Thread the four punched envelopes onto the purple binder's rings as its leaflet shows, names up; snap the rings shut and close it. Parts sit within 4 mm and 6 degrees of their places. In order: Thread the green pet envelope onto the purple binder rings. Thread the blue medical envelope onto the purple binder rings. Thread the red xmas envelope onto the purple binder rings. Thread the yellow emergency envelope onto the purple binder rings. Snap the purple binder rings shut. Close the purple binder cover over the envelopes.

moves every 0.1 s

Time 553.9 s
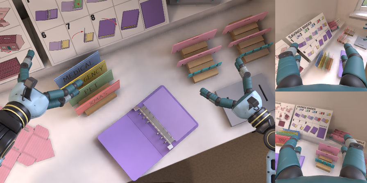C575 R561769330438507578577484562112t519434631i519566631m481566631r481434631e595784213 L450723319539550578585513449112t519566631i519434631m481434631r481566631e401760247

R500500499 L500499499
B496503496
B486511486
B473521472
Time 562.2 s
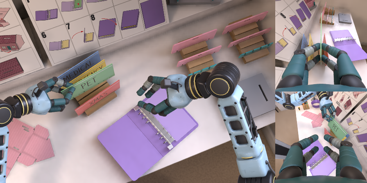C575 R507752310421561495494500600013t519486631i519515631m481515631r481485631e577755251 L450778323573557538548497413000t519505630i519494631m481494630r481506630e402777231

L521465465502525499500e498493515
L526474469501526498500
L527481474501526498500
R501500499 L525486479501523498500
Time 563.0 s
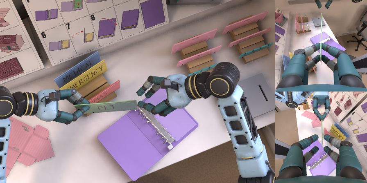C575 R507752310421561495494500600013t519486631i519515631m481515631r481485631e577755251 L463766308584555506507500400000t519505630i519494631m481494630r481506630e403774240

L502499497
hold
hold
hold
R495505499499500500500
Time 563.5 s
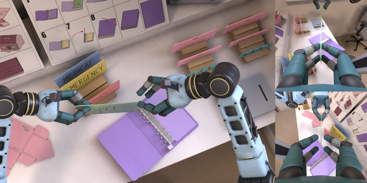C575 R507752310421561495494500600013t519486631i519515631m481515631r481485631e577755251 L463766308584554505506499400000t519505630i519494631m481494630r481506630e403774240

R490511498498501500500
R485518498
R484520498
R484522498499501501500
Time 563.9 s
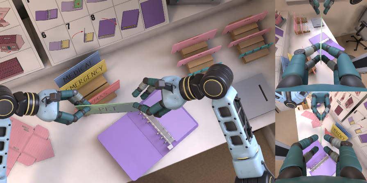C575 R503755310421561494494502600013t519486631i519515631m481515631r481485631e575757251 L463766308584554505506499400000t519505630i519494631m481494630r481506630e403774240

R485522497
R487521497
R489518497
R492512498
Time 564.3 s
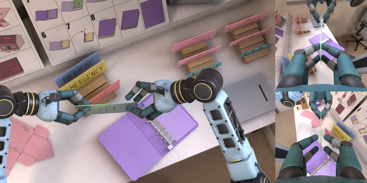C575 R498763310420560494495503600013t519486631i519515631m481515631r481485631e573760250 L463766308584554505506499400000t519505630i519494631m481494630r481506630e403774240

hold
Li500534474
hold
hold
Rt500505500i500495500m500495500r500505500
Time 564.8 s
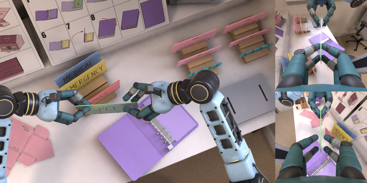C575 R497765310420560494495503600013t519486631i519515631m481515631r481485631e573761249 L463766308584554505506499400000t519505630i519494631m481494630r481506630e403774240

hold
Rt500505500i500495500m500495500r500505500
Rt500505500i500495500m500495500r500505500
Rt500505500i500495500m500495500r500505500
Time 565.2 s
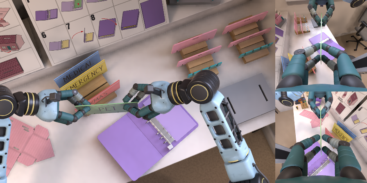C575 R497765310420560494495503600002t519491631i519510631m481510631r481490631e573761249 L463766308584554505506499400000t519505630i519494631m481494630r481506630e403774240

Rt500505500i500495500m500495500r500505500
Rt500505498i500493497m500493497r500507497
R501500499t500514492i500480488m500479488r500520488
Rt500522485i500468477m500468477r500531478
Rt500523485i500467475m500466475r500532476
Ri500468476
Rm500468476
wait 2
Lt500489494i500519489m500518490r500482490
Lt500501500i500501500m500500499r500499500
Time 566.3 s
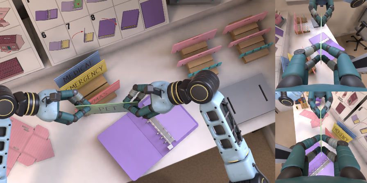C575 R497765310420560494495503600000t519494630i519506630m481506631r481495630e573761249 L463766308584554505506499400000t519506630i519493631m481494630r481506630e403774240

Lt500502500i500498500m500498500r500502500
Lt500504500i500496500m500496500r500504500
Lt500506500i500494500m500494500r500506500
Lt500507500i500493499m500494500r500507499
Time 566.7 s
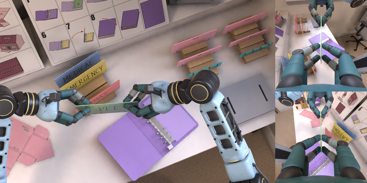C575 R497765310420560494495503600000t519494630i519506630m481506631r481495630e573761249 L463766308584554505506499400006t519511630i519489631m481489631r481511631e403774240

Lt500505501i500495500r500505500
Li500498500
R506501499 L498497499
R516504499 L492493498
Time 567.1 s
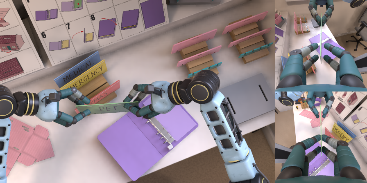C575 R498765310420560494495503600000t519494630i519506630m481506631r481495630e573761249 L463766308584554505506499400013t519515631i519485631m481485631r481514631e403774240

R527509499498502501500 L486488499
R534513499494505503500 L482486499500499501500
R537517498489508506500 L479486500500497501500
R536519498484511508500 L475487502499495501500
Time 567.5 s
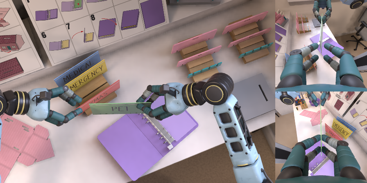C575 R507769310418557495500510600000t519494630i519506630m481506631r481495630e577763246 L457762308583555506508499400013t519515631i519485631m481485631r481515631e401772240

R534521497482513509500 L472491505499494500500
R531523497481514509500 L471496509499492500500
R530525497480515509500 L471504513499490501500
R528526496480515509500 L472512517499488501500
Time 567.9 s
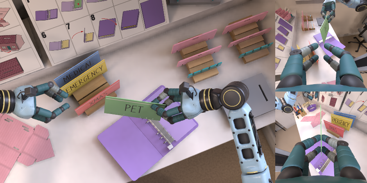C575 R517776310412548497513530594000t519494630i519506630m481506631r481495630e581767239 L448761311583555513516498401013t519515631i519485631m481485631r481515631e398771239

R527527495480515509500 L474518520499487501500
R526528494481515510500 L476523522499488501500
R526530493481515510500 L478526522500488501500
R526531492480515510500 L480529523500489502500
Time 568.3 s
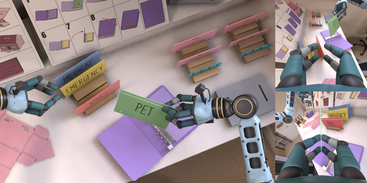C575 R525784308408538502523551583000t519494630i519506630m481506631r481495630e584772232 L440768319580555522529497404013t519515631i519485631m481485631r481515631e397771237

R526530492480515509500 L482530523499488502500
R526530491480515509500 L483531522499488502500
R525530492481515509500 L484531522499488501500
R524530493481515509500 L485532522500488501500
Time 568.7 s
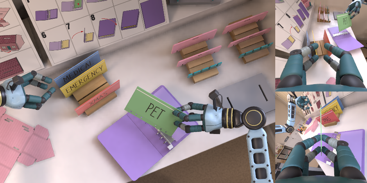C575 R533794306405530510529570566000t519494630i519506630m481506631r481495630e586776225 L434778326576557531540496408013t519515631i519485631m481485631r481515631e398772237

R522530494481515509500 L488532521500488501500
R520530496480515509500 L491532521500488501500
R517530497481515509500 L494530519500488501500
R515530497481515509500 L496526516500490501500
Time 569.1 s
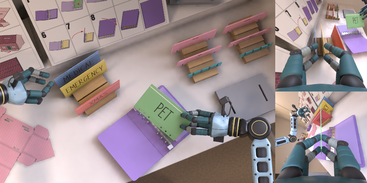C575 R539803306405524520531584545000t519494630i519506630m481506631r481495630e586779219 L431788333572557540551496414013t519515631i519485631m481485631r481515631e400774237

R512527497484513508500 L498522513500491501500
R509522497487511506500 L499518510500493501500
R506515497491508504500 L501514507500495501500
Rt500521487m500467475r500531477
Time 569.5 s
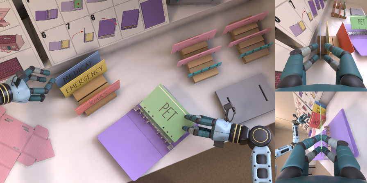C575 R541810305406521528529591529000t519494630i519506630m481506630r481495630e584780216 L431794336568558545557496418013t519515631i519485631m481485631r481515631e403775237

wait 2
R500500499
L500499499
hold
R501502500 L503504501
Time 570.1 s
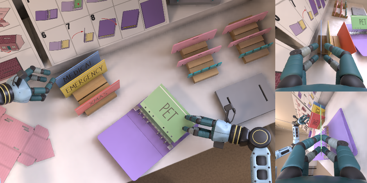C575 R542810305406521528529592527000t519494630i519506630m481506630r481495630e584781215 L431794337568558545557496418013t519515631i519485631m481485631r481515631e403775237

R501505500499500499500 L508512504500499499500
R501508500499500497500 L513520507
R500509500499501497500 L516525509
R500509500500501497500 L517526509
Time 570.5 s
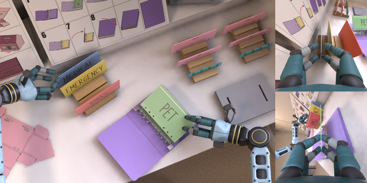C575 R542813306407523529531591526000t519494630i519506630m481506630r481495630e584781216 L434800339568557545558495419013t519515631i519485631m481485631r481515631e405776238

R500507499501501497500 L516525508
R499505499502500497500 L513520506
R499504498502500497500
R499503498502500497500
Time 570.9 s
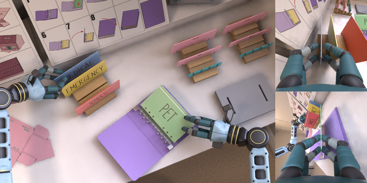C575 R541815306408526529534590528000t519494630i519506630m481506630r481495630e584781216 L438806341568557545558496419013t519515631i519485631m481485631r481515631e409777240

R499502498502500497500
R499501498503500497500
R499501498503500497500
R499501498503500497500
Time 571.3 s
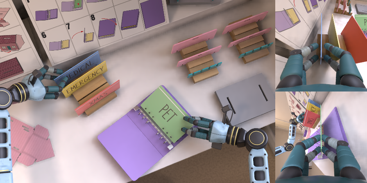C575 R541815305409528530537588530000t519494630i519506630m481506630r481495630e584781215 L438807341568557546558496419013t519515631i519485631m481485631r481515631e409777240

hold
R500501498502500498500
hold
R500500499
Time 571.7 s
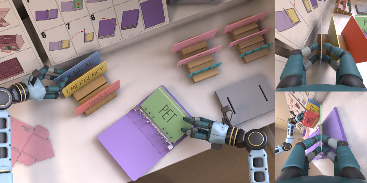C575 R541816305409529531539587532000t519494630i519506630m481506630r481495630e584781214 L438807341568557546558496419013t519515631i519485631m481485631r481515631e409777240

hold
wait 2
Rt500516491i500474483m500474482r500524484 Lt500495500i500505500m500504500r500496500
Rt500506497i500491495m500490495r500509495
Rt500499500i500501500m500501500r500499500 Lt500495500m500504500
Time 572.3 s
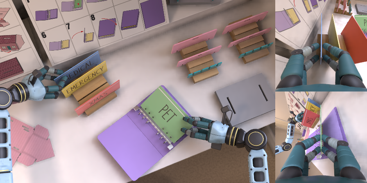C575 R541816305409529531539586532000t519494630i519507630m481507631r481493630e584781214 L438807341568557546558496419006t519511631i519489631m481488631r481512631e409777240

Rt500497500i500503500m500503500r500497500 Lt500495500i500505500m500504500r500496500
Rt500495500i500505500m500505500r500496500 Lt500495500i500505500m500504500r500496500
Rt500493500i500507500m500507500r500493500 Lt500495500i500505500m500504500r500496500
Lt500499500i500499500m500504501r500496501
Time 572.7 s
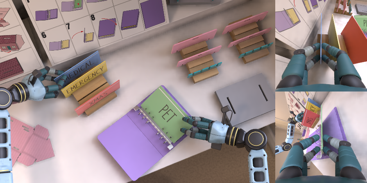C575 R541816305409529531539587532009t519488631i519512631m481512631r481488631e584781214 L438807341568557546558496419000t519507632i519492632m481491631r481508631e409777240

Rm500504500 Lt500500499i500500499m500499500r500496500
Ri500501500 Lt500489495i500515493m500513494r500488494
Lt500480489i500529483m500526483r500476484
R502499498 L500498499t500475485i500537474m500535475r500468476
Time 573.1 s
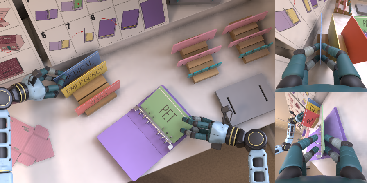C575 R541816305409529531539587532013t519485631i519515631m481515631r481485631e584781214 L438807341568557546558496419000t519505631i519493631m481493630r481505630e409777240

R510495495 L500492499
R520490492501499500500 L500484499m500533476
R528482490503497499500 L500476499
R528474489506494497500 L501470499
